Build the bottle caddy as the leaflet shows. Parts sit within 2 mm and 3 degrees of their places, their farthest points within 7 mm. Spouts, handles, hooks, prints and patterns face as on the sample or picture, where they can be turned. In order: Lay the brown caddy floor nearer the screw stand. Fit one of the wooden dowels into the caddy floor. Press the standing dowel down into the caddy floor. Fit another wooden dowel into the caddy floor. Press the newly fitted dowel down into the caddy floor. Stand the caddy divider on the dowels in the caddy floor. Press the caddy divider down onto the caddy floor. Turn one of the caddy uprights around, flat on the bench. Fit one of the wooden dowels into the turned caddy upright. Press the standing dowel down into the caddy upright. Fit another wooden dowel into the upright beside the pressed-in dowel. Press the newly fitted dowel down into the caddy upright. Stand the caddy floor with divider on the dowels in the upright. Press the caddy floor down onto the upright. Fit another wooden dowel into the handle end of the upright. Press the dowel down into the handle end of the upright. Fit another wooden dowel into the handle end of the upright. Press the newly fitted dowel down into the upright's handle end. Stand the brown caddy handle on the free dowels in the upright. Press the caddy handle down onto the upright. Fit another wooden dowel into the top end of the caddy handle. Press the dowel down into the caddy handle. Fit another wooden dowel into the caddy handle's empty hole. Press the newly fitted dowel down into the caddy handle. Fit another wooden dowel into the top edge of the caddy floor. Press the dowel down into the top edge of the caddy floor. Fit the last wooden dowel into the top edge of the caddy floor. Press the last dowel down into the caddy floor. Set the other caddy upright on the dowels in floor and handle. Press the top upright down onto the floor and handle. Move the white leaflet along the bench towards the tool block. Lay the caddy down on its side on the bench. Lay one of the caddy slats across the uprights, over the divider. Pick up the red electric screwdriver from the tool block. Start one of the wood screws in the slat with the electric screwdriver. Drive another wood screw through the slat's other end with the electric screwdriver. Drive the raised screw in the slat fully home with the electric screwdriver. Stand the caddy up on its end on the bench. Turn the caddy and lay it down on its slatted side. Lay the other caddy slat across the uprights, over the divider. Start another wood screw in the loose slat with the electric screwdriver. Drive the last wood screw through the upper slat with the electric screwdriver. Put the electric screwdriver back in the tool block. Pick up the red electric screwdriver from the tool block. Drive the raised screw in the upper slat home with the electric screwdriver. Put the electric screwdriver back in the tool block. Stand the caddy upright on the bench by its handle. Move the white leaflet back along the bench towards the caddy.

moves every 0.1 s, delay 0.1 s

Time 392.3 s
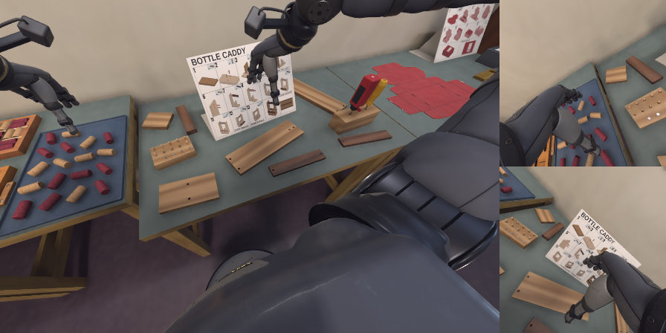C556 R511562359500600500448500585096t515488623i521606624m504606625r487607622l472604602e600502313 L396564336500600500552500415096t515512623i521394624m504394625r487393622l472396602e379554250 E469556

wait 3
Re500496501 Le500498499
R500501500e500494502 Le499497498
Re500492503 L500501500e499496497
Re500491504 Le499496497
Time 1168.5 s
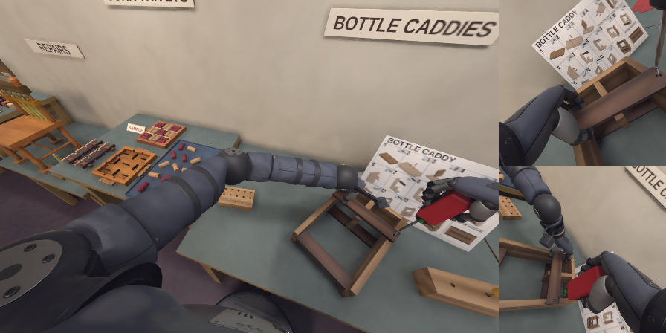C547 R617590305501599512478489597032t494522621i522565623m506573625r488574622l473568609e637551198 L596635339512599497420508440040t514482624i521427626m504427625r487426622l473431609e491576326 E520547

hold
hold
hold
hold
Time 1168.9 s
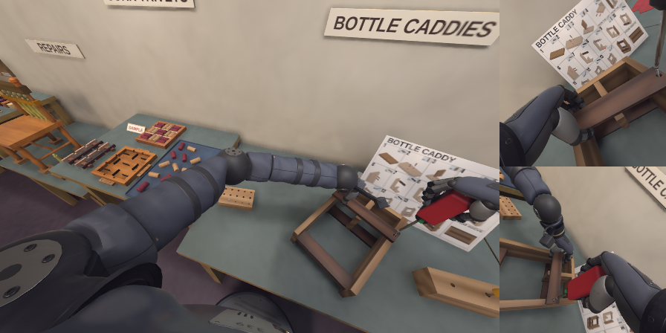C547 R617590305501599512478489597032t494522621i522565623m506573625r488574622l473568609e637551198 L596635339512599497420508440040t514482624i521427626m504427625r487426622l473431609e491576326 E520547

hold
hold
hold
hold
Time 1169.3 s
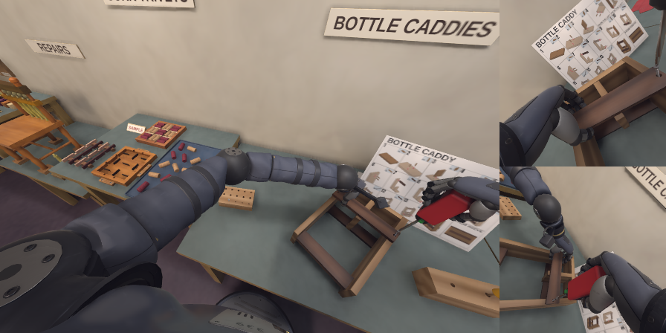C547 R617590305501599512478489597032t494522621i522565623m506573625r488574622l473568609e637551198 L596635339512599497420508440040t514482624i521427626m504427625r487426622l473431609e491576326 E520547

Lt502480496
hold
hold
hold
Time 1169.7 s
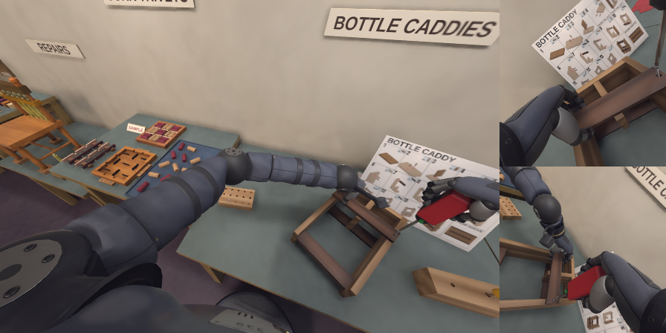C547 R617590305501599512478489597032t494522621i522565623m506573625r488574622l473568609e637551198 L596635339512599497420508440040t515482625i521427626m504427625r487426622l473431609e491576326 E520547

hold
hold
hold
Rt518534491i499485495
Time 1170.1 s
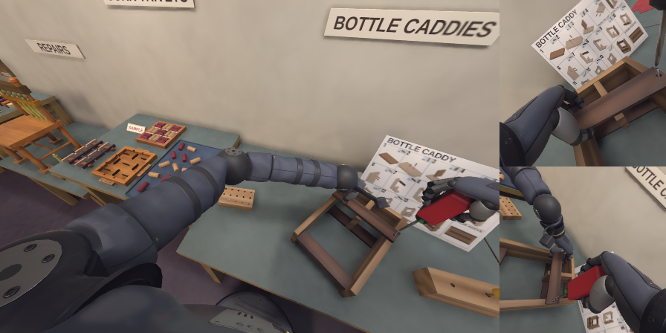C547 R617590305501599512478489597032t494522621i522565623m506573625r488574622l473568609e637551198 L596635339512599497420508440040t515482625i521427626m504427625r487426622l473431609e491576326 E520547

hold
hold
hold
hold
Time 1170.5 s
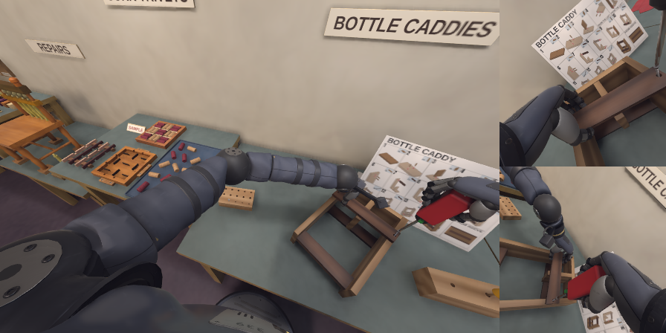C547 R617590305501599512478489597032t495522621i523565624m506573625r488574622l473568609e637551198 L596635339512599497420508440040t515482625i521427626m504427625r487426622l473431609e491576327 E520547

hold
hold
hold
hold
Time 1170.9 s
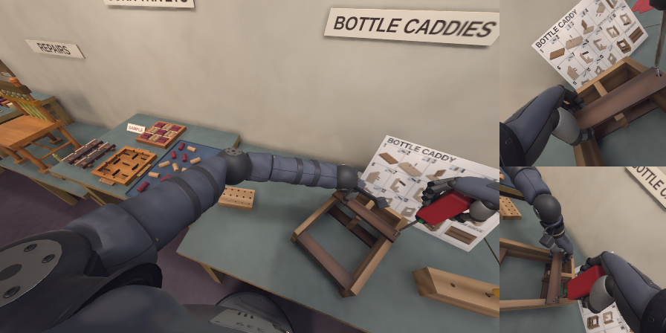C547 R617590305501599512478489597032t495522621i523565624m506573625r488574622l473568609e637551198 L596635339512599497420508440040t515482625i521427626m504427625r487426622l473431609e491576327 E520547

hold
Rt516533491m499487496
hold
hold
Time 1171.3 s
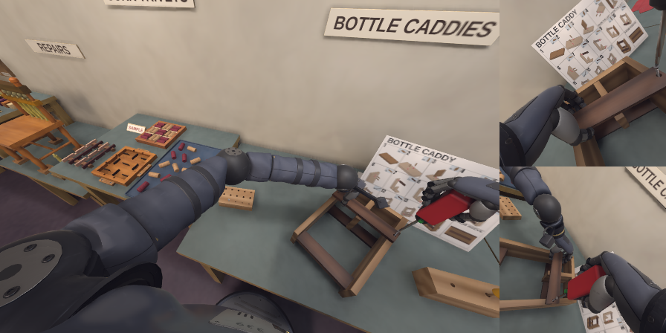C547 R617590305501599512478489597032t495522621i523565624m506573625r488574622l473568609e637551198 L596635339512599497420508440040t515482625i521427626m504427625r487426622l473431609e491576327 E520547

hold
hold
hold
hold
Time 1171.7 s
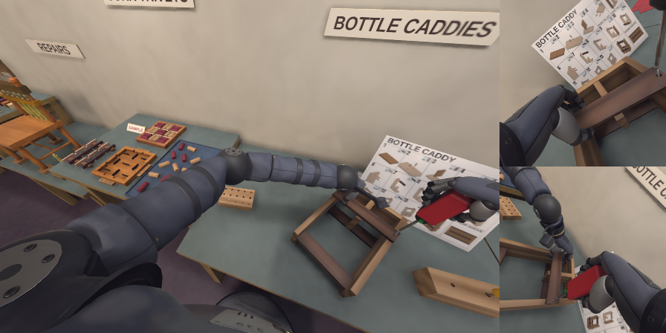C547 R617590305501599512478489597032t495522621i523565624m506573625r488574622l473568609e637551198 L596635339512599497420508440040t515482625i521427626m504427625r487426622l473431609e491576327 E520547

hold
hold
hold
hold
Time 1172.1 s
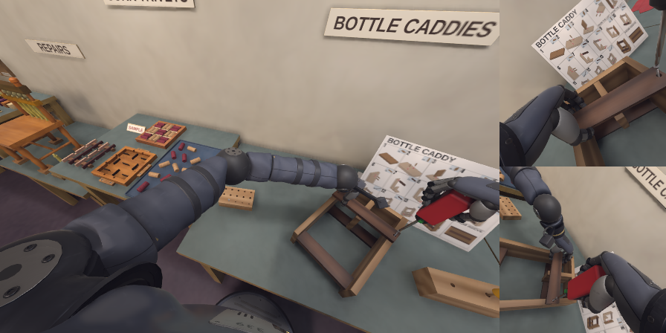C547 R617590305501599512478489597032t495522621i523565624m506573625r488574622l473568609e637551198 L596635339512599497420508440040t515482625i521427626m504427625r487426622l473431609e491576327 E520547

hold
hold
Rt515533491
hold
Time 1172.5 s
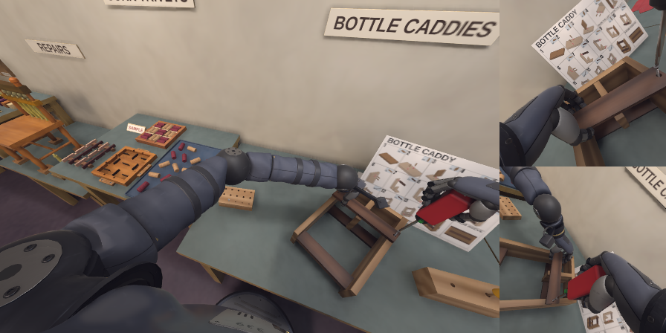C547 R617590305501599512478489597032t495522621i523565624m506573625r488574622l473568609e637551198 L596635339512599497420508440040t515482625i521427626m504427625r487426622l473431609e491576327 E520547

hold
hold
hold
hold
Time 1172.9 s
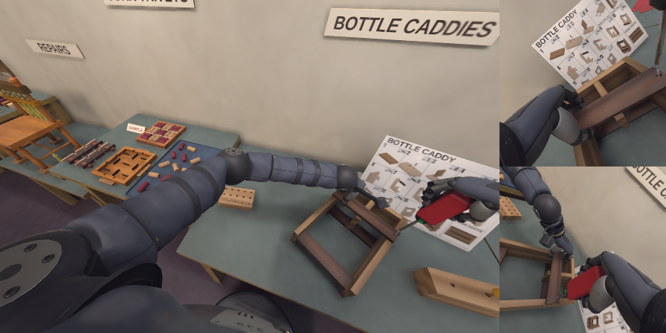C547 R617590305501599512478489597032t495522621i523565624m506573625r488574622l473568609e637551198 L596635339512599497420508440040t515482625i521427626m504427625r487426622l473431609e491576327 E520547

hold
hold
Lt503481496
hold
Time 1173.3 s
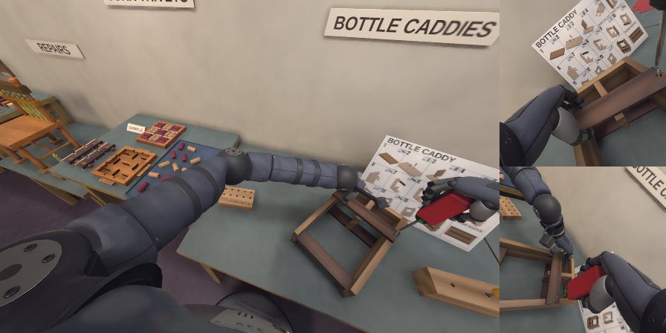C547 R617590305501599512478489597032t495522621i523565624m506573625r488574622l473568609e637551198 L596635339512599497420508440040t515482625i521427626m504427625r487426622l473431609e491576327 E520547

hold
hold
hold
hold
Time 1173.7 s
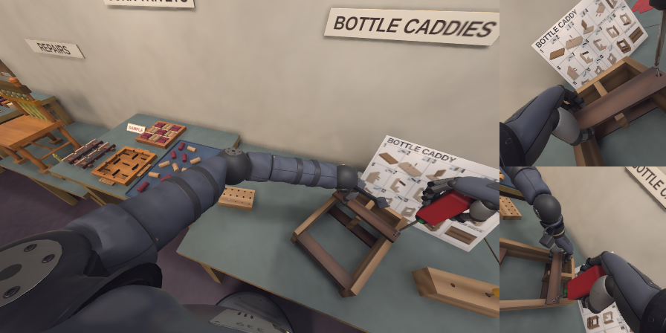C547 R617590305501599512478489597032t495522621i523565624m506573625r488574622l473568609e637551198 L596635339512599497420508440040t515482625i521427626m504427625r487426622l473431609e491576327 E520547

hold
hold
hold
hold
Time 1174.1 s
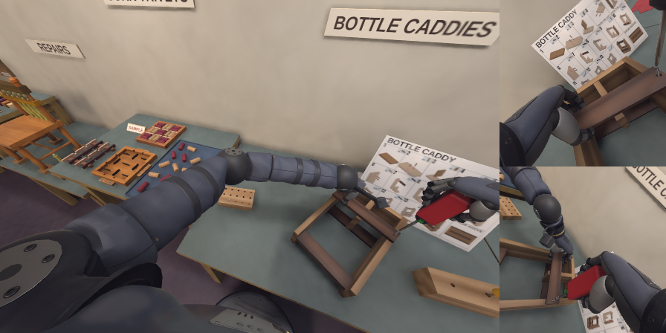C547 R617590305501599512478489597032t495522621i523565624m506573625r488574622l473568609e637551198 L596635339512599497420508440040t515482625i521427626m504427625r487426622l473431609e491576327 E520547

hold
Rt514533491
hold
hold
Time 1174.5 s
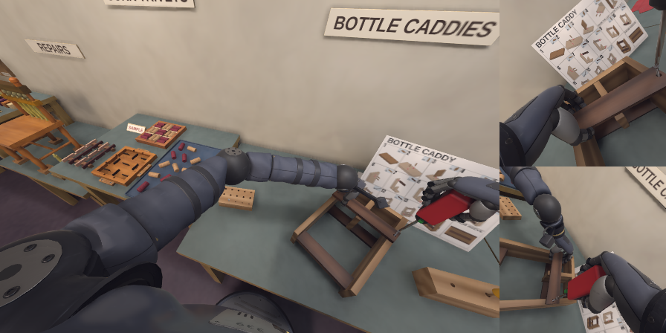C547 R617590305501599512478489597032t495522621i523565624m506573625r488574622l473568609e637551198 L596635339512599497420508440040t515482625i521427626m504427625r487426622l473431609e491576327 E520547

hold
hold
hold
hold
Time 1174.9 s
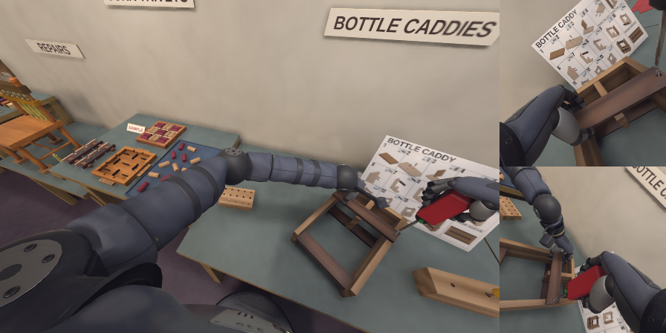C547 R617590305501599512478489597032t494522621i523565624m506573625r488574622l473568609e637551198 L596635339512599497420508440040t515482625i521427626m504427625r487426622l473431609e491576327 E520547

hold
hold
hold
hold
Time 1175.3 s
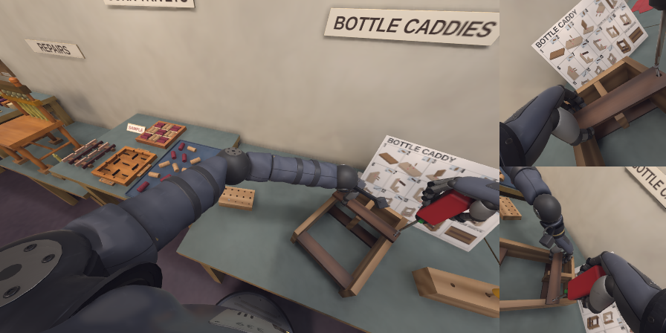C547 R617590305501599512478489597032t494522621i523565624m506573625r488574622l473568609e637551198 L596635339512599497420508440040t515482625i521427626m504427625r487426622l473431609e491576327 E520547

hold
hold
hold
hold
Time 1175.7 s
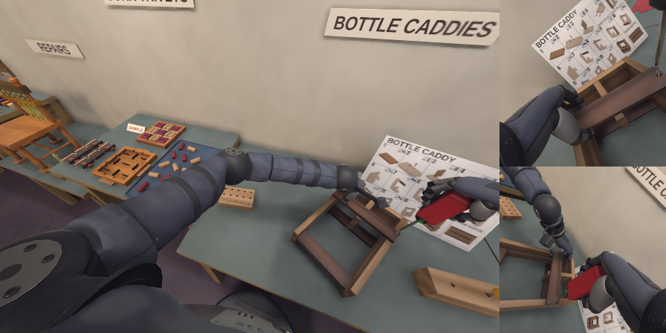C547 R617590305501599512478489597032t494522621i523565624m506573625r488574622l473568609e637551198 L596635339512599497420508440040t515482625i521427626m504427625r487426622l473431609e491576327 E520547

R501503499
R501499499
R501499500
R500499500
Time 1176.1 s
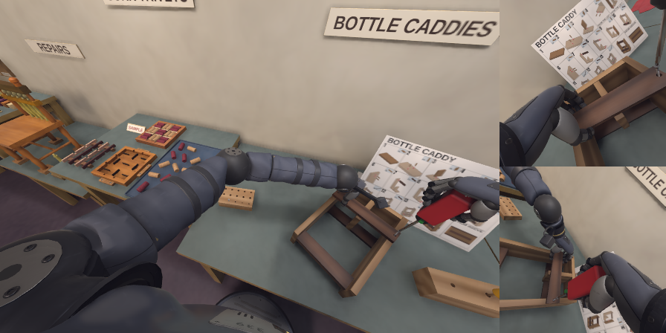C547 R616590304500599511478490597032t495522621i523565624m506573625r488574622l473568609e636551198 L596635339511599497420508441040t515482625i521427626m504427625r487426622l473431609e491576326 E520547

hold
hold
Lt501480496
hold
hold
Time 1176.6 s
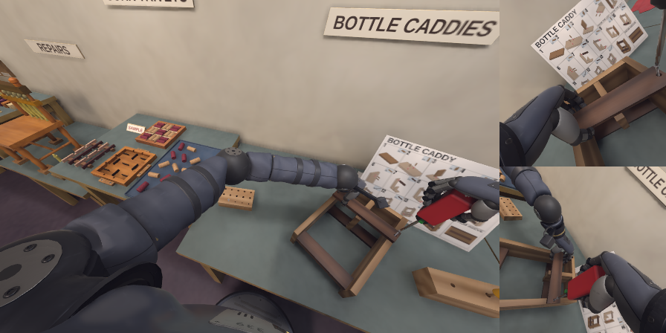C547 R616590304500599511478489597032t495522621i523565624m506573625r488574622l473568609e636551198 L596635339511599497420508440040t515482625i521427626m504427625r487427622l473431609e490576326 E520547

R499500500
hold
R500500499 L500500500500499500500
hold
R501500499 L499500499500498500500
R501500499 L499499499500498500500
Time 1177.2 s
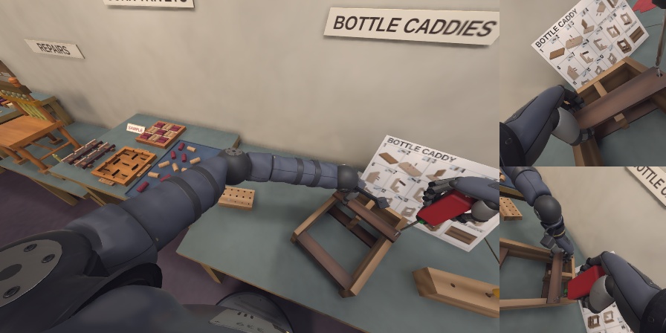C547 R617590304500599511478489597032t495522621i523565624m506573625r488574622l473568609e636551198 L596635339511599497421508439040t515482625i521427626m504427625r487426622l473431609e491576326 E520547

R501500499
hold
L500500500
hold
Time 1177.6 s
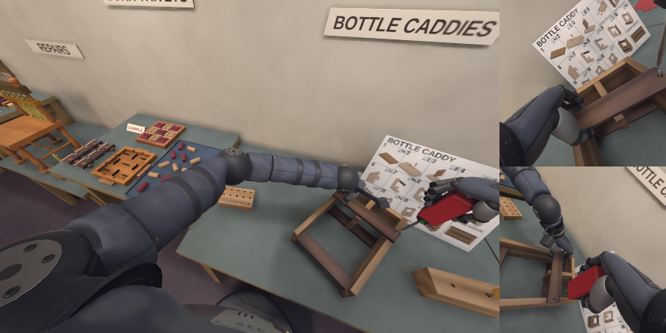C547 R617590304500599511478489597032t495522621i523565624m506573625r488574622l473568609e636551197 L596635339511599498421508439040t515482625i521427626m504427625r487426622l473431609e491576326 E520547

hold
R499500499
R498500498t512533491m500487496
R497500497
R497500497
hold
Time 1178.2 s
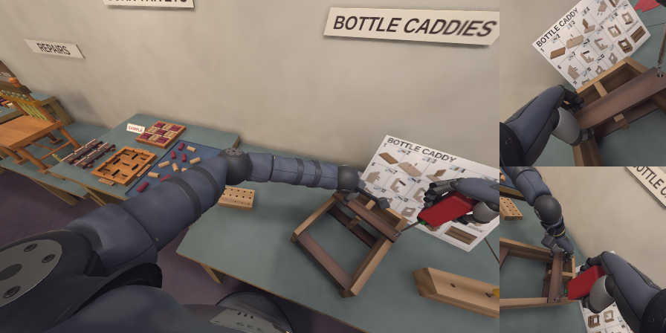C547 R616590303500599511478490597032t494522621i523565624m506573625r488574622l473568609e636551196 L596635339511599497421507439040t515482625i521427626m504427625r487426622l473431609e491576326 E520547

hold
hold
hold
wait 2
R500498500
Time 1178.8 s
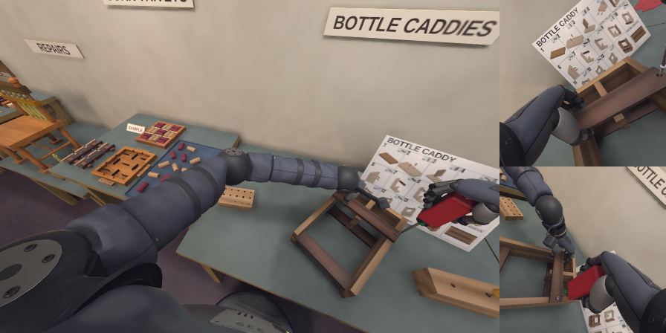C547 R616590303500599511478490597032t494522621i523565624m506573625r488574622l473568609e636551196 L596635339511599498421507439040t515482625i521427626m504427625r487426622l473431609e491576326 E520547

R501498501
R501498502 L499500500500499500500
R501498503 L499500500500498500500
hold
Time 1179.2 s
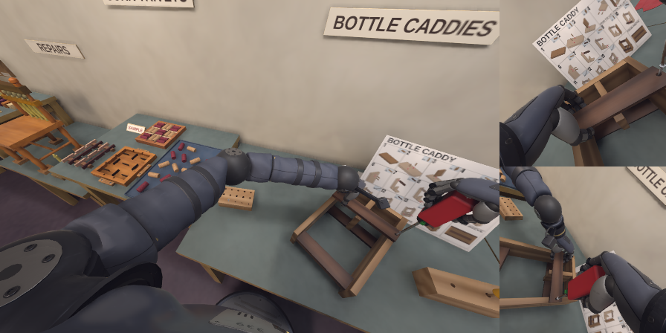C547 R617590304500599511478490597032t494522621i523565624m506573625r488574622l473568609e636551197 L595635339511599498422507438040t515482625i521427626m504427625r487427622l473431609e491576326 E520547

hold
R499499499
hold
hold
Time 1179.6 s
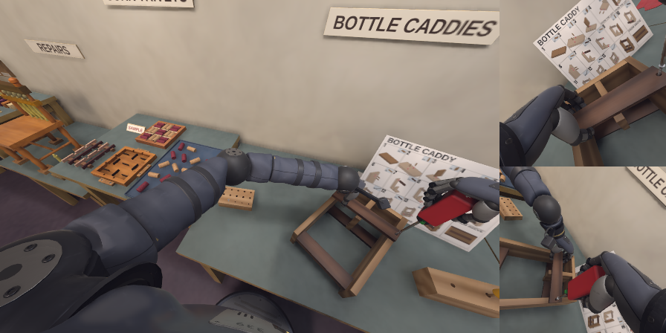C547 R617590304500599511478490597032t494522621i523565624m506573625r488574622l473568609e636551197 L596635339511599498422507437040t515482625i521427626m504427625r487427622l473431609e491576326 E520547

hold
hold
hold
hold
L500499500500501500500
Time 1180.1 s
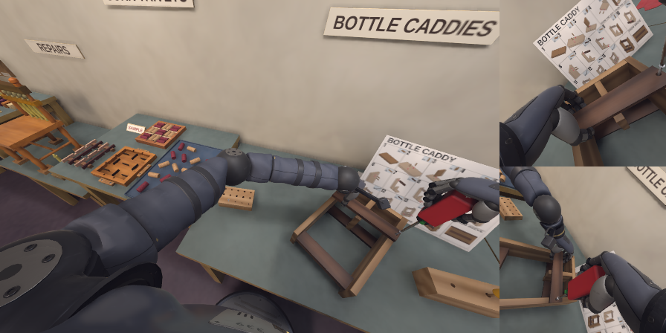C547 R617590304500599511478490597032t494522621i523565624m506573625r488574622l473568609e636551197 L596635339511599498422507437040t515482625i521427626m504427625r487427622l473431609e491576326 E520547

R499498499 L500499500500502500500
hold
Rt514533492
hold
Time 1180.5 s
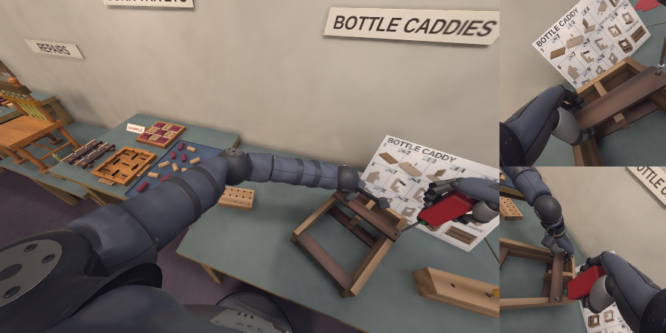C547 R616590303500599511478490597032t494522621i523565624m506573625r488574622l473568609e636551197 L596635339511599498421507439040t515482625i521427626m504427625r487427622l473431609e491576326 E520547

hold
hold
hold
hold
hold
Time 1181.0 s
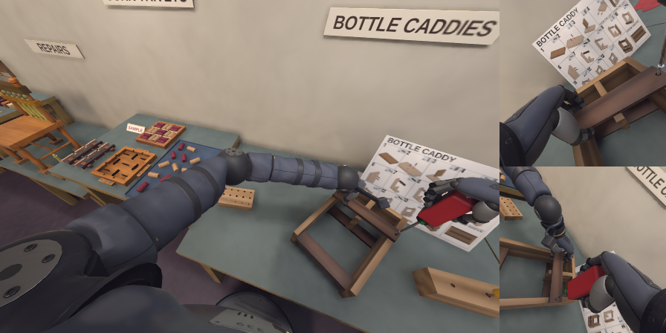C547 R616590303500599511478490597032t495522621i523565624m506573625r488574622l473568609e636551197 L596635339511599498421507439040t515482625i521427626m504427625r487427622l473431609e491576326 E520547

R500499500 L499500500500501500500
hold
hold
L499499499
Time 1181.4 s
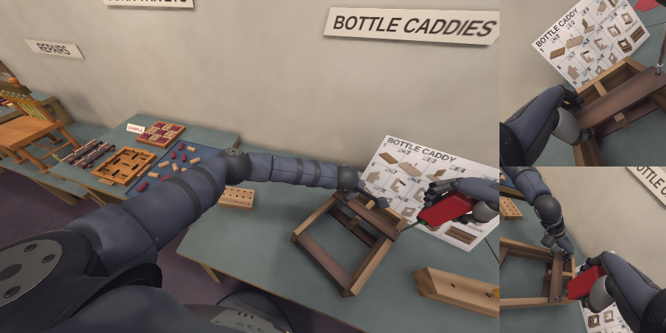C547 R617590304500599511478490597032t495522621i523565624m506573625r488574622l473568609e636551197 L596635339511599497421507439040t516482625i521427626m504427625r487427622l473431609e490576326 E520547

hold
hold
hold
hold
hold
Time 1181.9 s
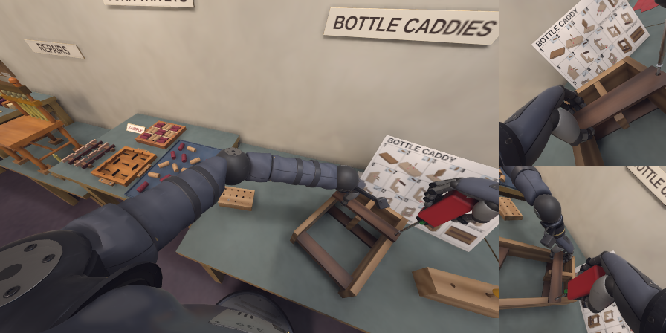C547 R617590304500599511478490597032t495522621i523565624m506573625r488574622l473568609e636551197 L595635339511599497421507439040t516482625i521427626m504427625r487427622l473431609e490576326 E520547

R500499499
R500500499
R500501499
R500501500
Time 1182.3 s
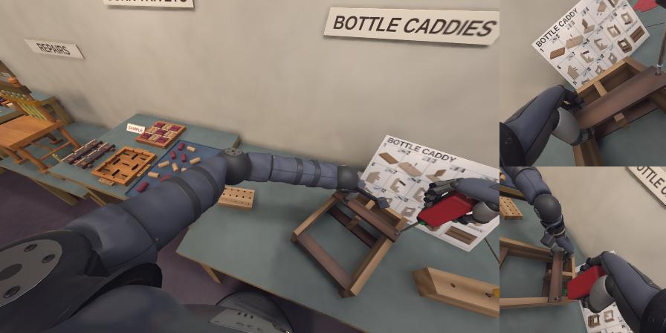C547 R617591303500599511478490597032t495522621i523565624m506573625r488574622l473568609e636551197 L595635339511599497421507439040t516482625i521427626m504427625r487427622l473431609e490576326 E520547

hold
R499500500 Lt500480496m499506498r501503499
hold
hold
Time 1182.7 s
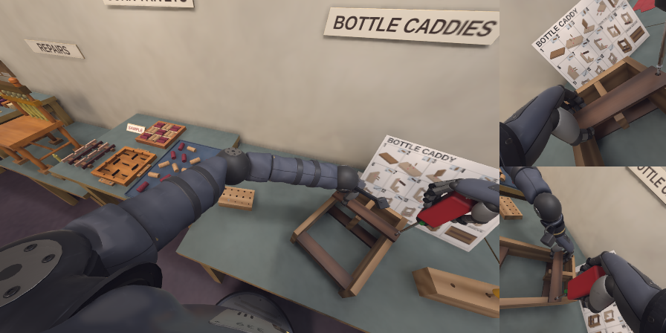C547 R617591304500599511478490597032t495522621i523565624m506573625r488574622l473568609e636551197 L595635339511599497421507439040t515482625i521427626m504427625r488427622l473431609e490576326 E520547

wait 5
R500500500
R500501500
R500502500 Lt499481496m501506498r500502500
hold
hold
R500503500
hold
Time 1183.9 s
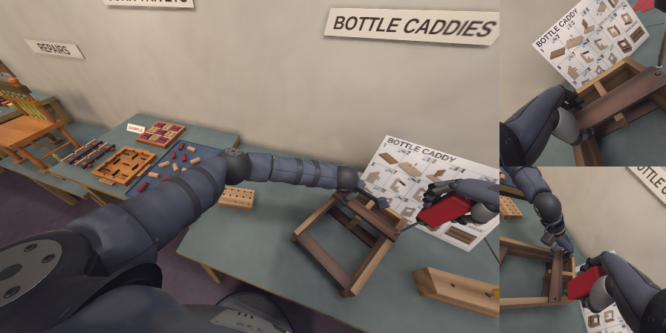C547 R617591304500599511478489597032t495522621i523565624m506573625r488574622l473568609e636551197 L596635339511599497421507439040t515482625i521427626m504427625r487427622l473431609e491576326 E520547

hold
R500503500
R500504500
R500505500
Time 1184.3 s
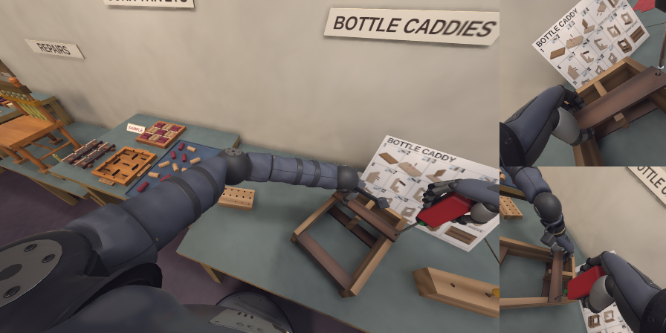C547 R617591304500599511478489597032t494522621i523565624m506573625r488574622l473568609e636551197 L596635339511599497421507439040t515482625i521427626m504427625r487427622l473431609e491576326 E520547

hold
R500506500
R501506500
R501507499
